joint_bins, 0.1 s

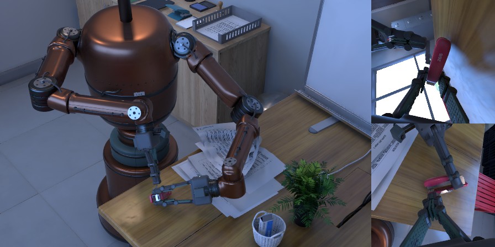R joints 96 23 -76 88 -117 72 8, 602 166 65, 44 21 -87, 89 -20 40, 0. L joints 47 52 -30 71 140 -70 -29, 688 186 61, 9 -98 -17, 55 19 -81, 28. Torso joints 264. Camera 1918 376 1296, -80 -6 -59, -6 100 -2

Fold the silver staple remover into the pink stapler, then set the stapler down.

128 128 128 128 128 128 128 0 128 127 129 127 129 127 128 1 128
